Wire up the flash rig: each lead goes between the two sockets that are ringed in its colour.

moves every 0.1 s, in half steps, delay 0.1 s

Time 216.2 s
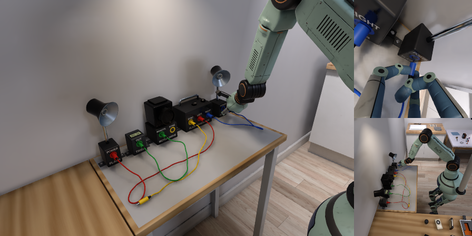C527 R555611481486565574582465546014t500487639i482489596m494510650e572493395

R495500507
R495500507
R494500509
hold
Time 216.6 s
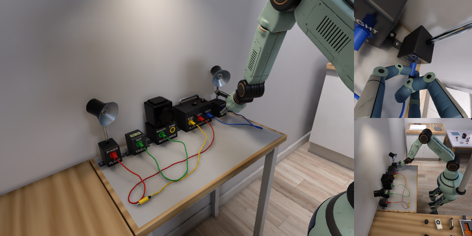C527 R554611482485565574582466546014t500488638i482489596m494511650e572493395

hold
hold
R498498502
hold
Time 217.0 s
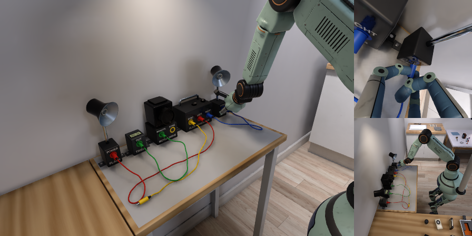C527 R553611483485565574582466546014t500488638i482489596m494511650e572494395

hold
hold
hold
hold
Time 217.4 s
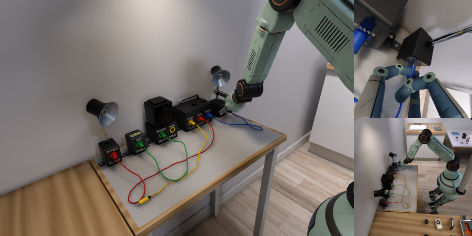C527 R553611483485565574582466546014t500488638i482489596m494511650e572493395

hold
hold
hold
hold
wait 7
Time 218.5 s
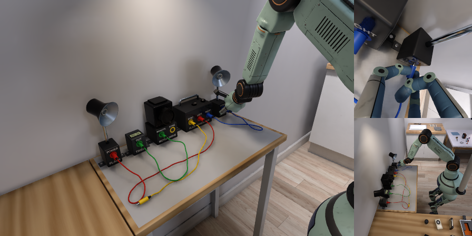C527 R553611483485565575582466546014t500488638i482489596m494511650e572493395

hold
hold
hold
hold
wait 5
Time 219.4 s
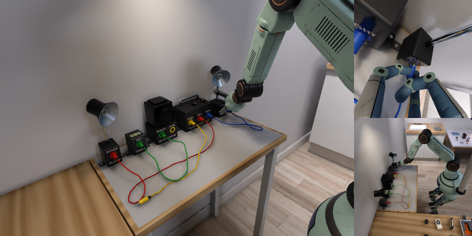C527 R553611483485565575582466546014t500488638i482489596m494511650e572494395

hold
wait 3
R510500488
R519502473500498498500
R522508467497494497500
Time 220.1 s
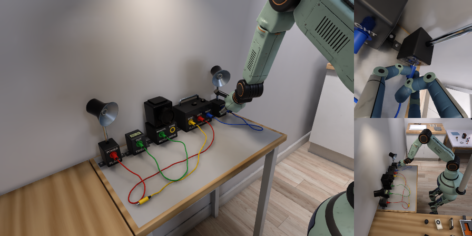C527 R555611481485565575582466546014t500488638i482489596m494511650e573492394

R518516468497490495500
R512526471497488495500
R509532476497490495500
R505530485497494497500
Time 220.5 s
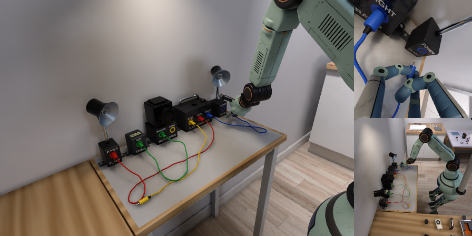C527 R558615474482567572577464552014t500488638i482489596m494511650e574493395

R504524491
R502514498
hold
hold
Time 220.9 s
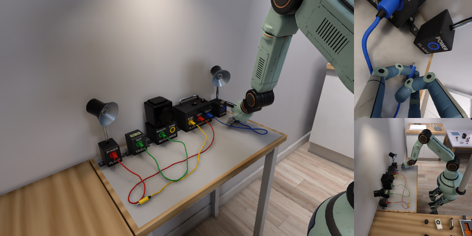C527 R559619473482568571576463554014t500488638i482489596m494511650e574495397

hold
Rt500492504m490503500
Rt500491502m487499500
Rt500491500m486496499
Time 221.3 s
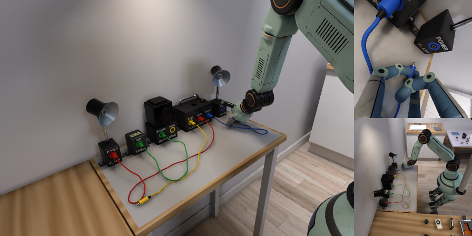C527 R558619473482568571576463554017t500485639i482489596m491511650e574495397

Rt500498500m487498499
Rt500503500m488499498
Rt500504501m489501498
Rt500503501m487504500
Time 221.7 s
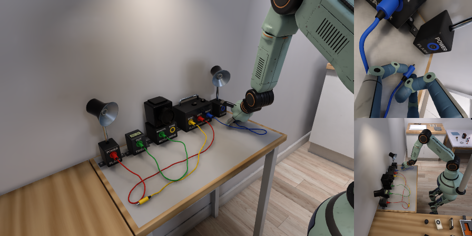C527 R558619473482568571576463554023t500480640i482489596m484509647e574495397

Rm486508503
Rm490509505
Rt500500501m498506504
R502504500m504502503
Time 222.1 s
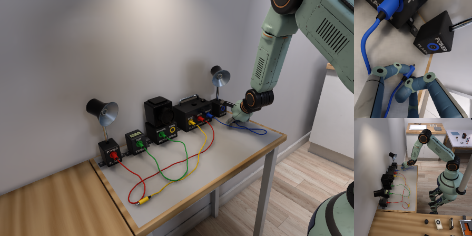C527 R558618473482568571576463554026t500483641i482489596m479516647e574495397

Rm507496502
Rm507492501
Rt500502496m504489501
R502498500t500500497m498490500
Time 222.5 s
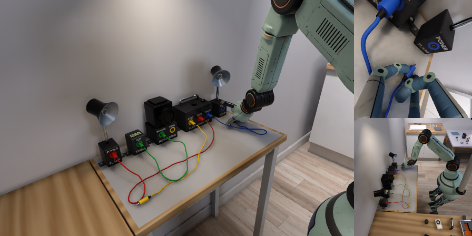C527 R559619473482568571576463554023t500483641i482489596m485514649e574495397

R509482492t500502497m492494500
R517468482m487498498
R525470472t500504497m491504498
R528482469t500501501m495508499
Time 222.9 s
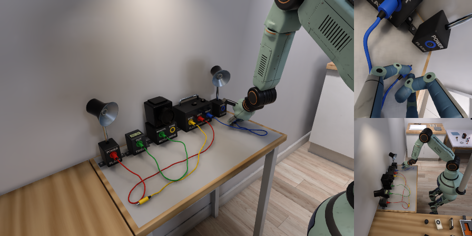C527 R561614470482568571576463554022t500485638i482489596m479506648e576490394

R521492481t500499502m500506499
Rt500498503m502503500
hold
Rt500499501
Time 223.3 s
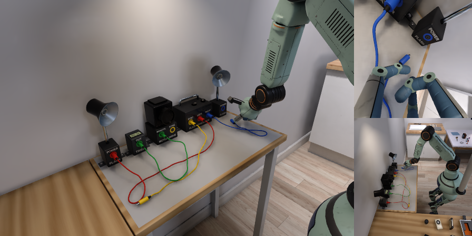C527 R564613467482568571576463554025t500485639i482489596m478512647e578488393

R498502500500502500500
R484506503500512500500m501500499
R469512509500522498500
R463520510500524498500
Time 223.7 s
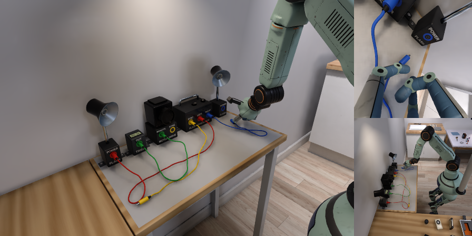C527 R563614467486568572579464550025t500484640i482489596m479512647e574490393

R469530509500522500500
R483528508500514500500
R495522505
Rm497500501
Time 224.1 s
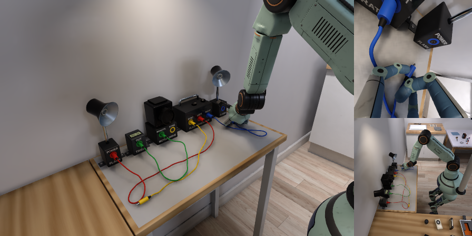C527 R557619469496568573584463539023t500484640i482489596m482513645e568495394

R500508502m492498503
Rm487496504
Rm484493504
Rm502486501
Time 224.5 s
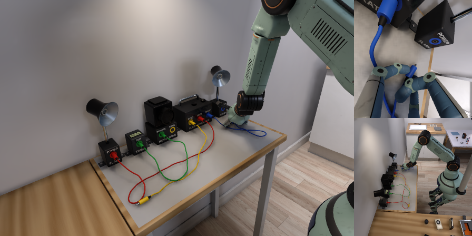C527 R557619469496568573584463539023t500484640i482489596m483513645e568495394

Rm509486497
Rm508486496
Rt500501499m504489497
Rt500505495m504489497
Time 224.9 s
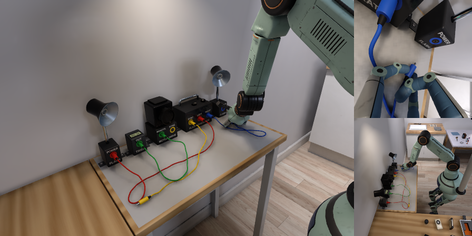C527 R558620469496568573584463539017t500483640i482489596m490507644e568495395

Rm505489496
Rt500505495m506488496
Rt500507494
Rt500509493m506487495
